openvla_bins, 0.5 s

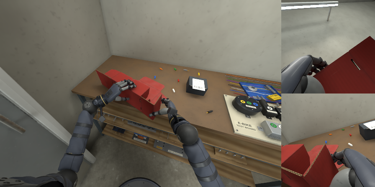R 85 72 582, -68 2 73, 53 -67 52, 96, tips 15 -13 123, 21 105 124, 4 106 126, -13 107 122, -28 103 103. L -57 -6 609, 77 -3 64, -40 76 51, 84, tips 15 3 124, 21 -96 125, 4 -96 125, -13 -97 121, -28 -97 106. Base. Head 8 45. Camera 1367, 0 -71 -71

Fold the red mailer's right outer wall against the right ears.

129 105 149 141 93 91 255 128 130 129 128 127 128 128 124 128 128 123 128 128 125 130 128 128 128 128 128 128 183 128 128 128 128 128 128 128 128 128 128 128 128 128 128 128 128 128 128 128 128
